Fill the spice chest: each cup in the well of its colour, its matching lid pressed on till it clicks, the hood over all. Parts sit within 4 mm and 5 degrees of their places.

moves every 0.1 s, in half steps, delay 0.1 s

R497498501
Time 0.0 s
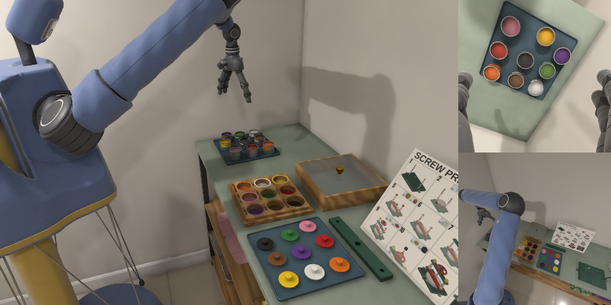C528 R503618607500600500437500578153t500408677i515590678m485590678e498505499

R496494500
R496486500e502494504
R497474501e502482504
R496464502e501472505
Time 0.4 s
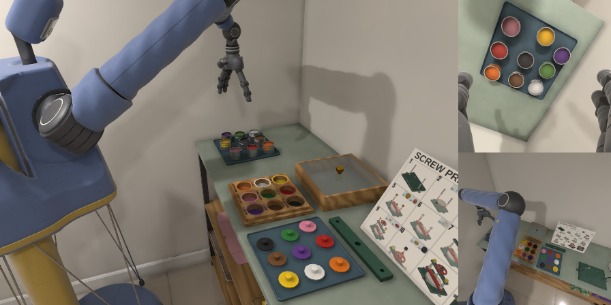C528 R503615607500600500437500578153t500408677i515590678m485590678e498503499

R496458500e502466504
R496448500e501460503
R497450501e501460503
R497454501e501462505
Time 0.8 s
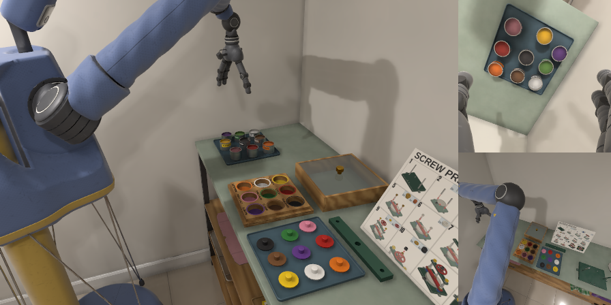C528 R503605607500600500437500578153t500408677i515590678m485590678e497493499

R497456501e502464504
R496456500e502464504
R496456500e502464504
R497454501e502464504
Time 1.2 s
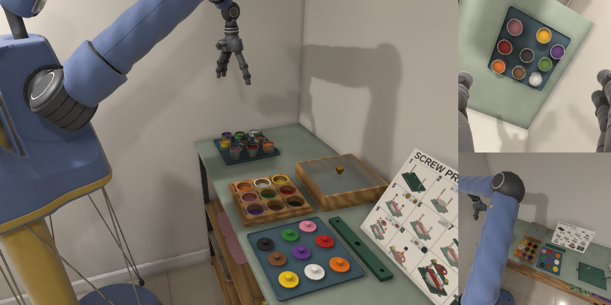C528 R503595607500600500437500578153t500408677i515590678m485590678e497484499

R497458501e502466504
R496460500e502466504
R496460500e502466504
R497456501e502466504
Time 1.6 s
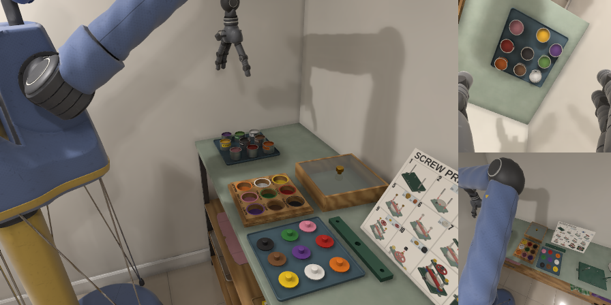C528 R503587607500600500437500578153t500408677i515590678m485590678e497475499

R497460501e504468505
R496458500e502466504
R496458500e502466504
R495458501e501466505
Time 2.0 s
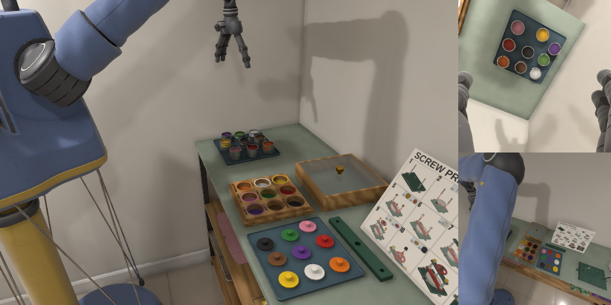C528 R503578607500600500437500578153t500408677i515590678m485590678e497467499

R496460502e501466505
R497460501e502466504
R496460500e504468505
R496466500e506470506
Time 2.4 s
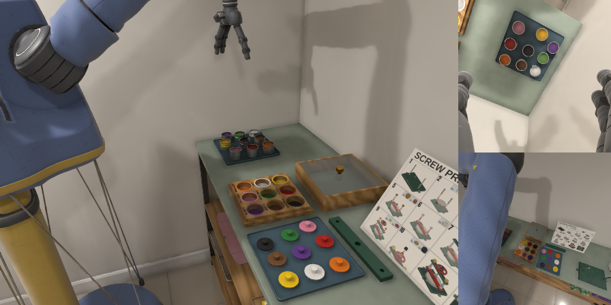C528 R503570607500600500437500578153t500408677i515590678m485590678e497458499

R496478500e506478506
R497490501
R497496501
hold
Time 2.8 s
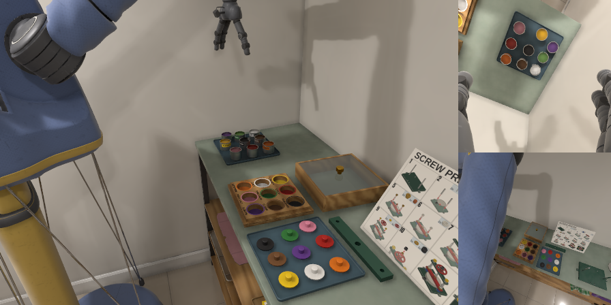C528 R503567607500600500437500578153t500408677i515590678m485590678e498455500

hold
hold
R493510500t500502500i500498500m500498500
R491524499t500511500i500489500m500489500
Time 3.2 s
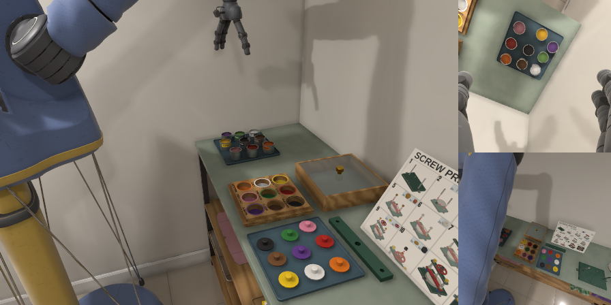C528 R503568607500600500437500578153t500409677i515590678m485590678e498455500

R491538499500498500500t500512500i500488500m500488500
R492544502500496500500t500510499i500490499m500490499
R490546501500496500500t500508499i500490499m500490499
R489546498501496498500t500506500i500489500m500489500e513524510
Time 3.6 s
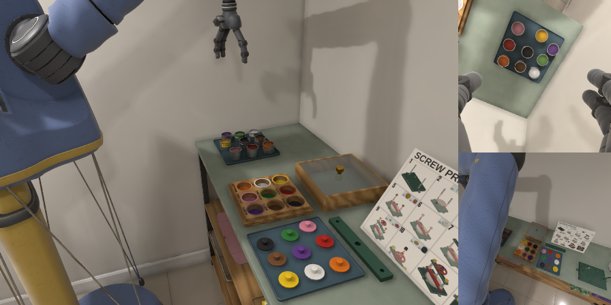C528 R501578607500600500435500576129t500423677i515574678m485574678e501461501

R488546497501494498500t500506500i500488500m500488500e511522509
R488546497500494500500t500507500i500488500m500488500
R489546498500494500500t500507500i500488500m500488500
R491546499500494500500t500508500i500488500m500488500
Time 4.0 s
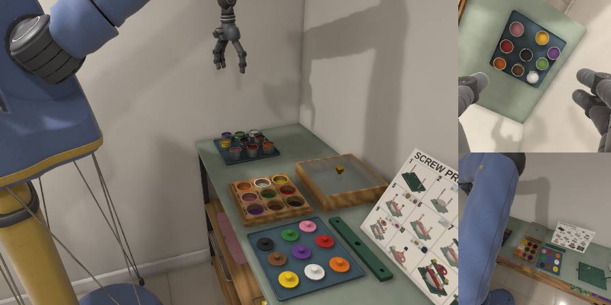C528 R500589607500600500432500573106t500432677i515559678m485559678e504465503

R491548499500494500500t500508500i500488500m500488500
R491548499500494500500t500509500i500488500m500488500e512528512
R491546499501494498500t500509500i500488500m500488500e509524512
R488546500501494498500t500510500i500495500m500495500
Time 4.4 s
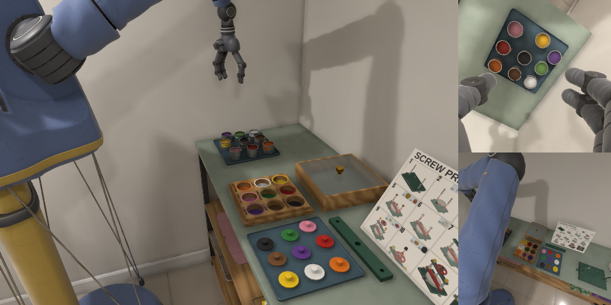C528 R499600607500600500429501570080t500442677i515545678m485545678e506471506

R488546500500494500500t500509500i500495500m500495500
R489546498500494500500t500511500
R491546499502494501500t500502500i500499500m500499500
R491546499502494501500t500507499i500493499m500493499e509530512
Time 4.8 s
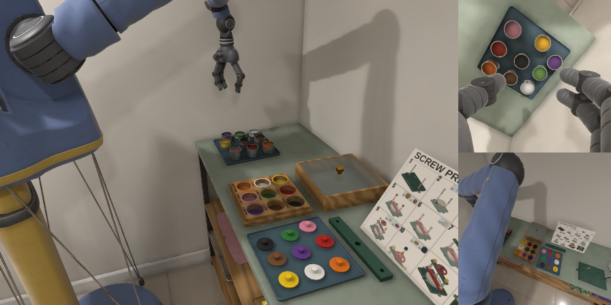C528 R497611607500600500425500567065t500453677i515541678m485541678e508477508

R489548498500494500500t500503500i500499500m500499500
R488546500501494498500t500505500
R488546500501494498500t500505500i500497500m500497500
R491546499500494500500t500513497i500490498m500490498
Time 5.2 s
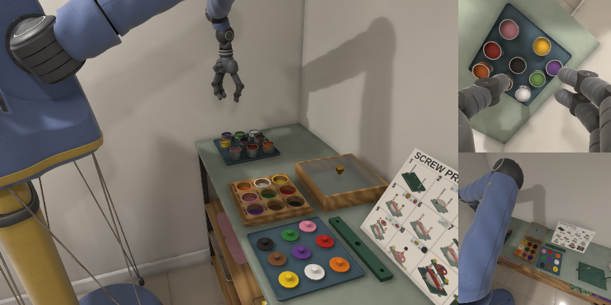C528 R495622606500600500422500563058t500458677i515538678m485538678e509483511

R491546499500494500500t500501500i500501500m500501500e506532518
R491548499500494500500e505530515
R491546499501494498500
R489546498501494498500e515550507
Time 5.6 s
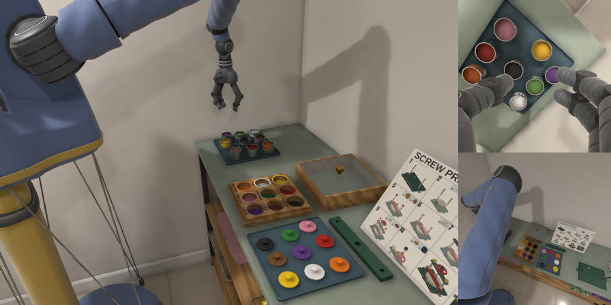C528 R494633606500600500420500559056t500460676i515538678m485538678e510489515

R489546498500494500500e522568502
R489546498500494500500
R491548499500494500500
R488546500500494500500
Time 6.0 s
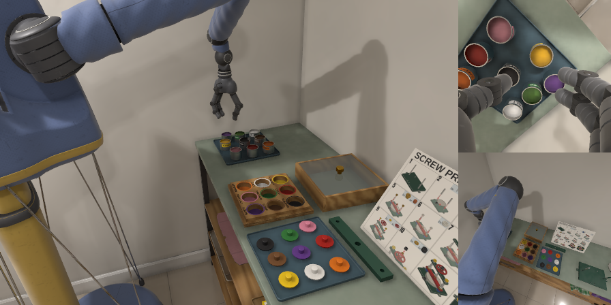C528 R493644606500600499417500556057t500459676i515539678m485539678e513500516

R488546500501494498500
R489546498501494498500
R491546499e502534513
R491546499500498500500e500534516
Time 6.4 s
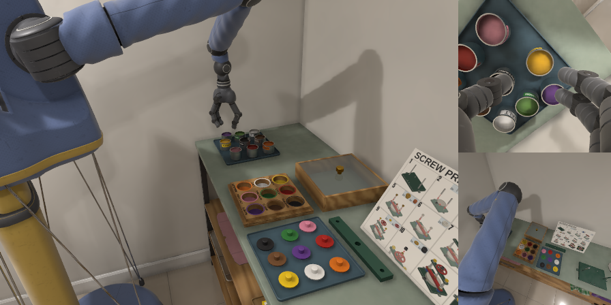C528 R491655606500600499415501552057t500459676i515539678m485539678e513507519

R491540499502498501500e500530512
R491530499e502524504
R494516499e501520505
Re501510503
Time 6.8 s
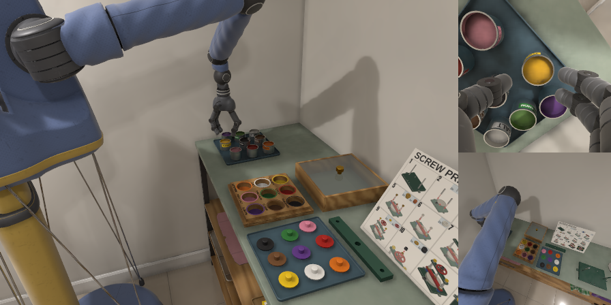C528 R490662606500600500414500551057t500459676i515539678m485539678e513512521

hold
hold
hold
hold
R497496501
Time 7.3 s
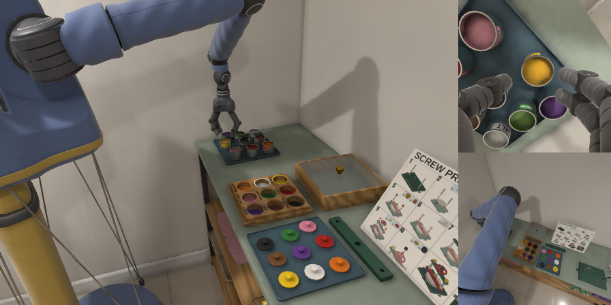C528 R490662606500600500414500551057t500459676i515539678m485539678e513512521

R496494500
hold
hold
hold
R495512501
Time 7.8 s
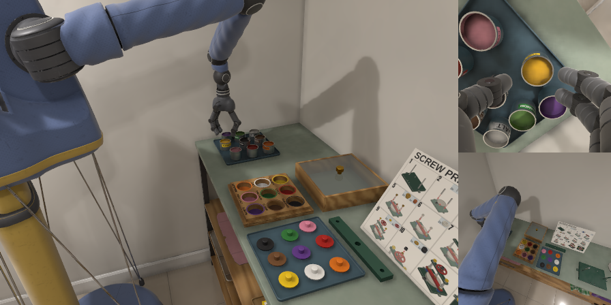C528 R490662605500600500414500552057t500459676i515539678m485539678e513512520

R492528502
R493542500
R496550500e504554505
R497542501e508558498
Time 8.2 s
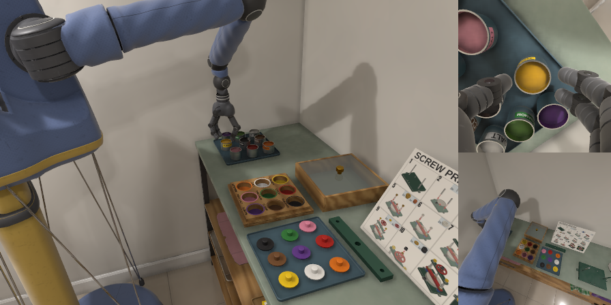C528 R489671606500600500414500552057t500459676i515539678m485539678e514519522

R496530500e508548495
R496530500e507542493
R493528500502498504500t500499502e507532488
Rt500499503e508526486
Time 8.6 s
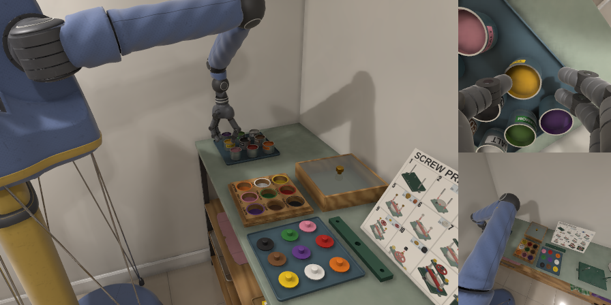C528 R489671606504600499414504552057t500460675i515539678m485539678e513522523

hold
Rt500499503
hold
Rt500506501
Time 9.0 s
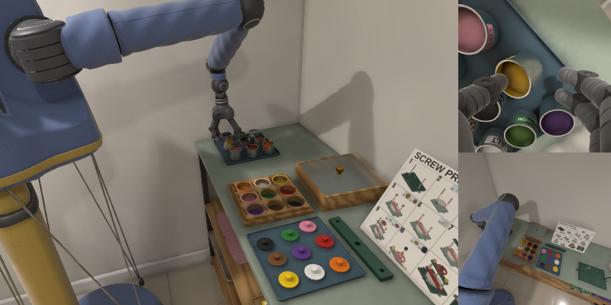C528 R489675606503600498414503551062t500455678i515539678m485539678e513524524

R494492499
R494474499t500505500
R497460498
R497448498t500501499
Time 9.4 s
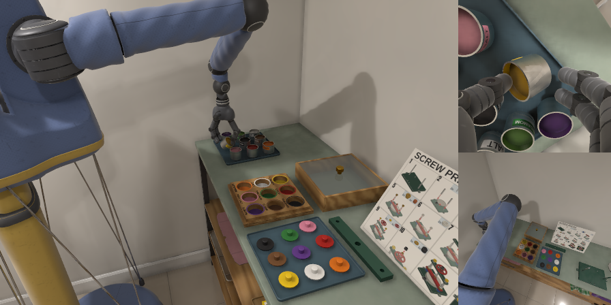C528 R489671606501600500414500551056t500460678i515539678m485539678e515522520

R497450501t500499499
R499460502
R499476502
hold
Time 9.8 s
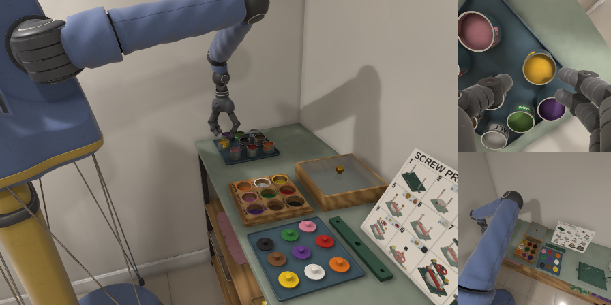C528 R489662606500600500414500551057t500460677i515539678m485539678e515517518

hold
R496500500
R489510498
R486524496
R488540497499500502500e498532515
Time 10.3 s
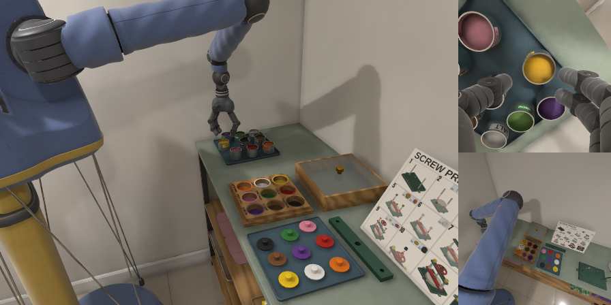C528 R488664605500600500414500551057t500459677i515539678m485539678e515519519

R491548499e498536515
R496540500e498530511
R495528497
R497508501
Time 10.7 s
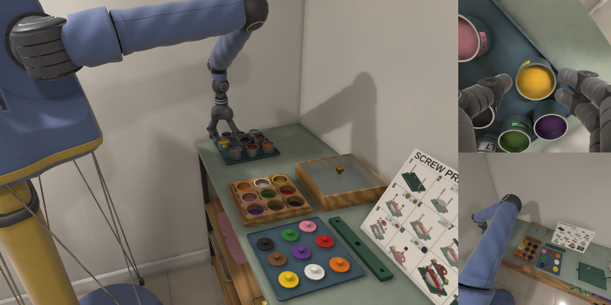C528 R487674605499600499414500551057t500459677i515539678m485539678e515525521

hold
R497498501
hold
Rt500505499i500496500m500496500
Rt500506499i500495500m500495500
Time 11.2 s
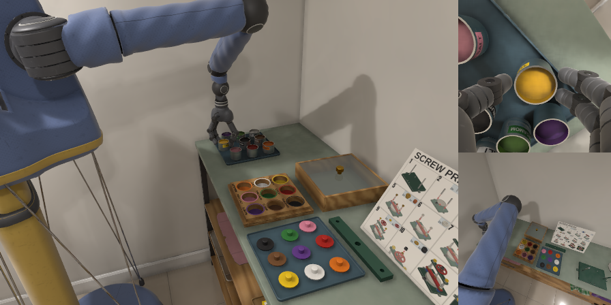C528 R487675605499600500414499551057t500460677i515539678m485539678e515525521

Ri500495500
Rt500504500i500495500m500495500
Rt500499500i500501500m500495500
Rt500500501i500499500m500500501
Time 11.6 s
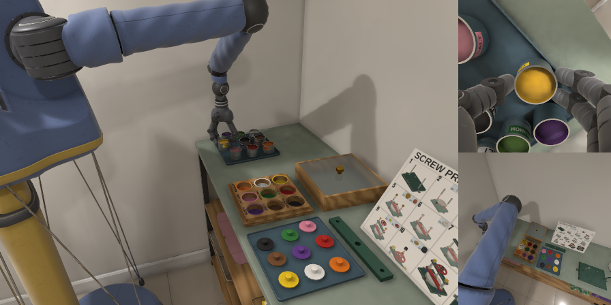C528 R487675605499600500414499551048t500464677i515535678m485533678e515525521

Rt500504499i500497499m500499499
Rt500509498i500494499m500496499
R497496501t500511497i500492498m500493498
R497484501
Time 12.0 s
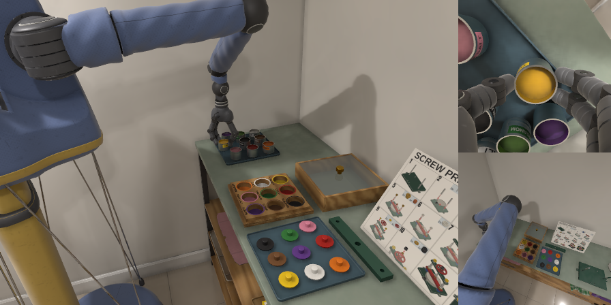C528 R487675605499600500414499551046t500466676i515534678m485533678e515525521

R497466501i500491498m500493498
R498440499
R500420496e504448479
R513416475e510444461
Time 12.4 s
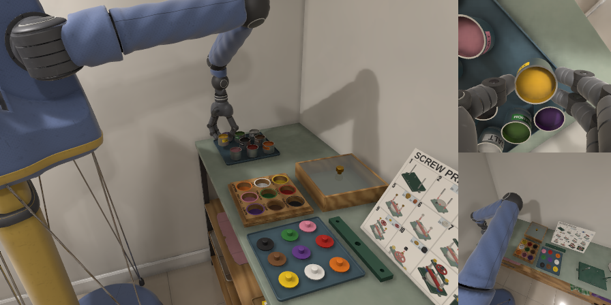C528 R487663605499600500414499551045t500466676i515534678m485532678e516517518

R529424452e517452442
R543444433e524460423
R552466419e525472412
R557480415e525482410
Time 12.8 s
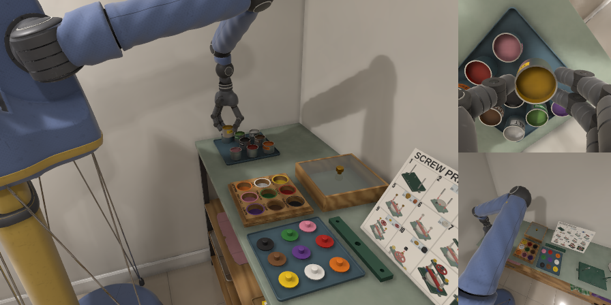C528 R497651591499600501414499551045t500466676i515534678m485532678e521507501

R557486415e522488410
R554490416e521498408
R554490416e524526400
R555490414
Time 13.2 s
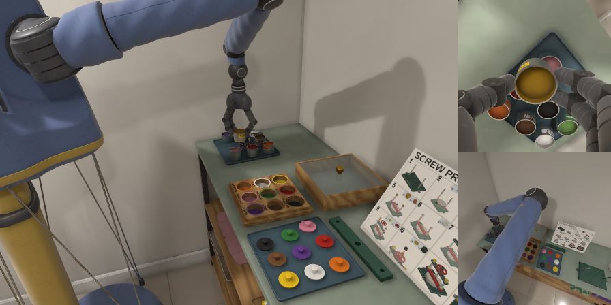C528 R510649572499600500414499551045t500466676i515534678m485532678e526507480

R556492412
R555490414
R554490416e506526398
R555490414e503532399
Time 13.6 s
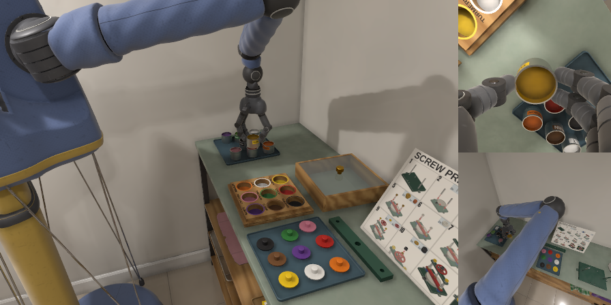C528 R523647553499600500414499551045t500466676i515534678m485532678e528510457

R556492412e497516409
R557494415e493504416
R554498416
R550504422e492532425
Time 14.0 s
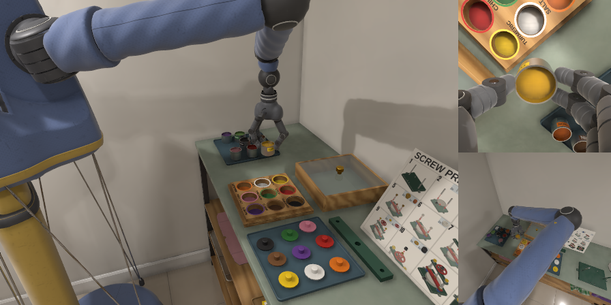C528 R536647534499600500414499551045t500466676i515534678m485532678e527512437

R541514433e493542435
R528520454
R515518476
R504508493
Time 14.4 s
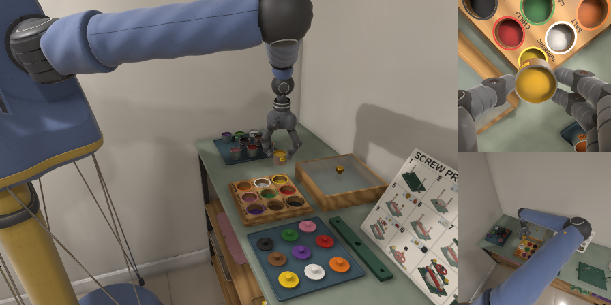C528 R544651523499600500414499551045t500466676i515534678m485532678e526519427

R498500499
hold
hold
R496510500
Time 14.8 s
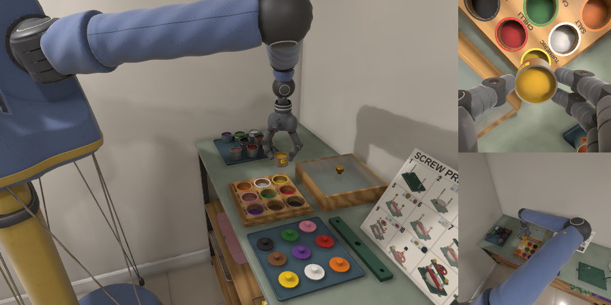C528 R544652523499600500414499551045t500466676i515534678m485532678e526519427

R496528500
R496550502
R496562502501500498500
R496556502
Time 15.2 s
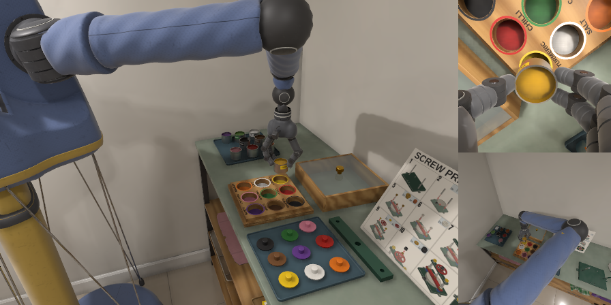C528 R544662523499600500414500551045t500466676i515534678m485532678e527524430

R496540500e502544497
R496526500e501540491
R497518498e500526500
R496516500e502516501
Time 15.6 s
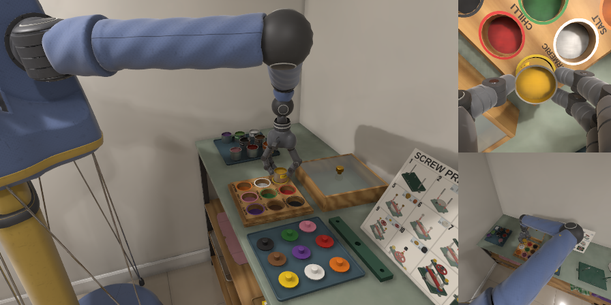C528 R544670523500600500414500551045t500466676i515534678m485532678e527531430

R497516501e502512504
R497514501e502512504
R497510501e502510504
R497504501e503506502
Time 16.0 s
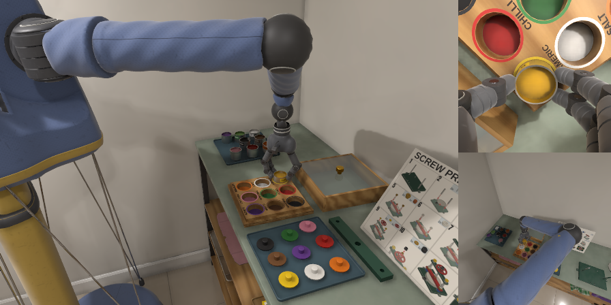C528 R544674523500600500414500551045t500466676i515534678m485532678e528533431

hold
hold
hold
Rt500505499i500496499m500497499
Rt500499500i500499500m500499500
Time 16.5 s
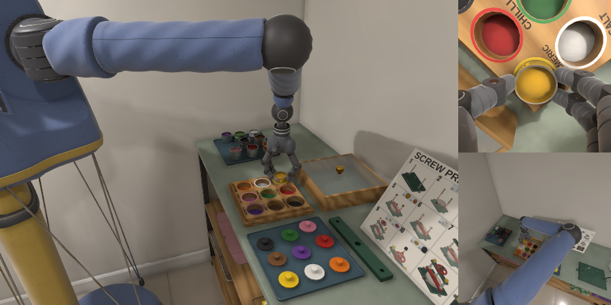C528 R544674523500600500414500551046t500465676i515534678m485532677e528533431

Rt500499500i500502500m500501500
Rt500498500i500503500m500503500
Rt500497500i500504500m500504500
Rt500497500m500504500
Rt500497500m500503500
Ri500501500m500502500
Rm500502500
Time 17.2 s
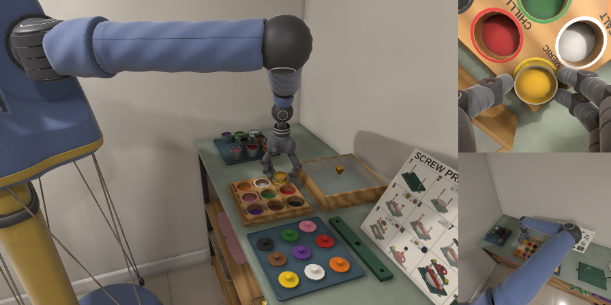C528 R544674523500600500414500551056t500460676i515539678m485538678e528533431

hold
R497488501
R497474501i500501500
R495456509
R488438523
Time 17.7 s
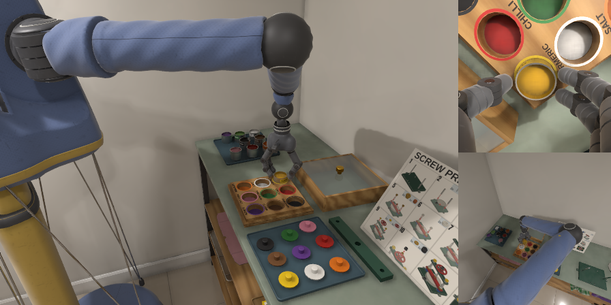C528 R544669524500600500414500551057t500460676i515539678m485539678e527531430

R480438551500496500500e506472532
R470460580499492502500e512484568
R465478600499492502500e514494588
R463488604500492500500e511498593
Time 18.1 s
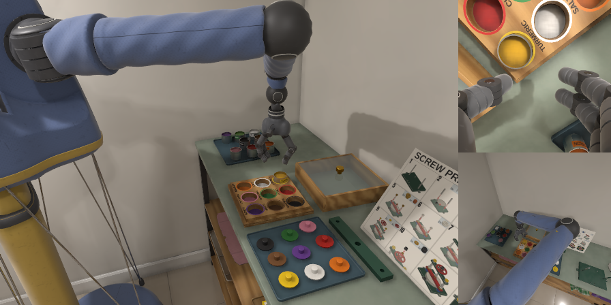C528 R538660540499600501412499547057t500460676i515539678m485539678e529527443

R464488602500490500500e508500594
R462490601500490500500e504506596
R462490601501490498500t500499500e501500599
R462490601501490498500
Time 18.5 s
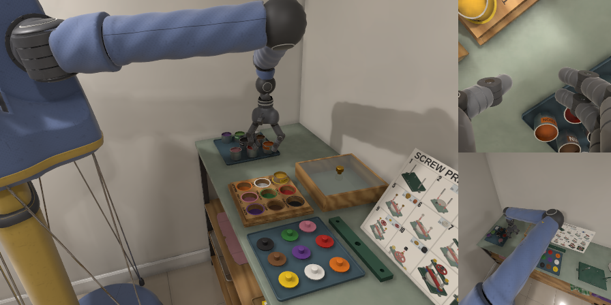C528 R530659562500600500409500541057t500460676i515539678m485539678e530526464

R463488604500490500500
R461492603500490500500
R463492604501490498500e486504597
R462492601501490498500e481502596
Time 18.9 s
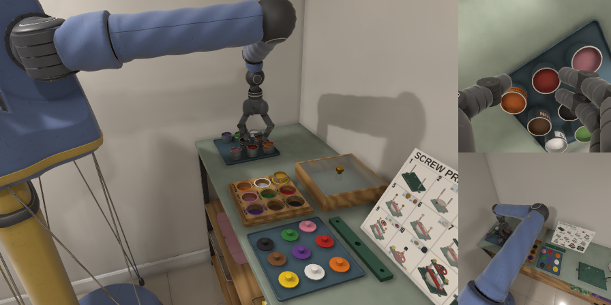C528 R522657585500600500406500533058t500459676i515539678m485539678e527526486

R464498597500490500500e479506592
R467510588500492500500
R474518569
R481522542501498498500
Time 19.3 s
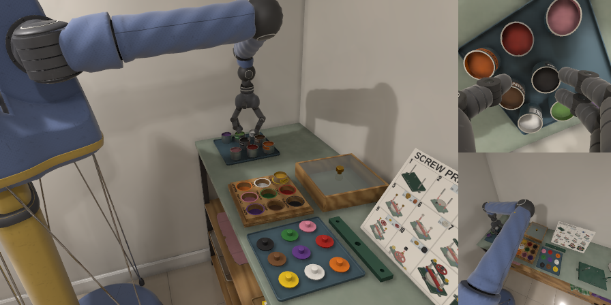C528 R515660604499600499404500528058t500459676i515539678m485539678e522529505

R490514520
R494506506
hold
hold
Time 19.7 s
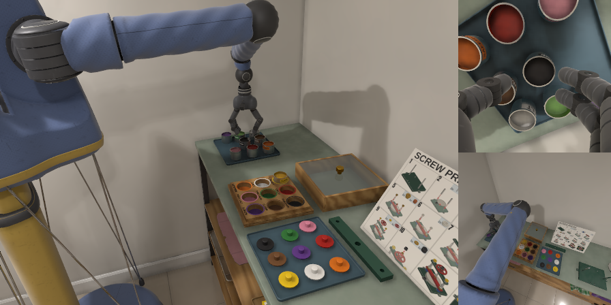C528 R514662606500600500404500527058t500459676i515539678m485539678e521531508

hold
R493510500
R490526501
R490542501
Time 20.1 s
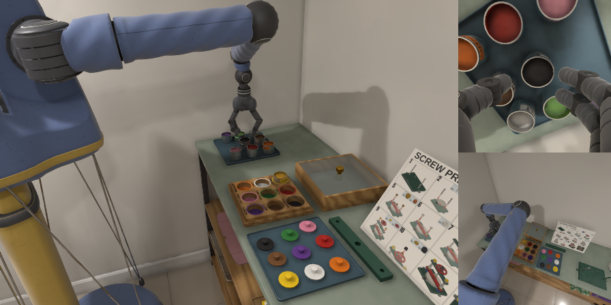C528 R513665606500600500404500527058t500459676i515539678m485539678e521533509

R495548501
R496542500
R496526500
R497510498
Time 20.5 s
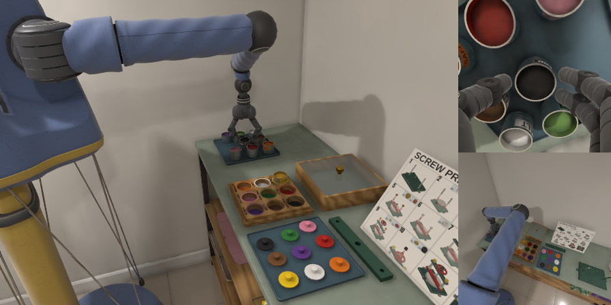C528 R512674607500600500404500527058t500459676i515539678m485539678e520539510

hold
hold
hold
Rt500504500i500495500m500496500
hold
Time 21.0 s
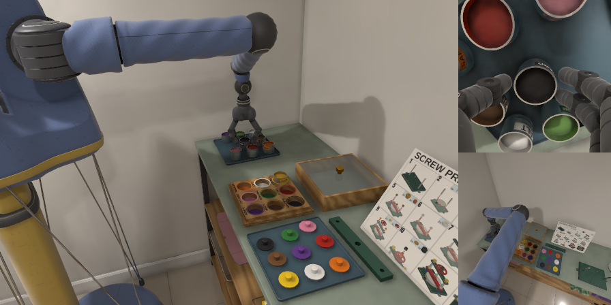C528 R512675606500600500404500527058t500459676i515539678m485539678e520539510

R497498501t500504500m500496500
Rt500504500i500495500m500496500
Rt500504500m500496500
Rt500499500i500501500m500496500
Rt500503500i500498500m500499500
